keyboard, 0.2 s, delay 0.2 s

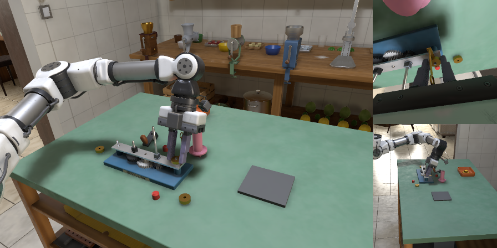R -48 395 561, -19 93 -32, 86 0 -51, 25. Base. Camera 458, -3 47 88, 100 6 0

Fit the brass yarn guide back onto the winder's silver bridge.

> f1 i4 l2 x25
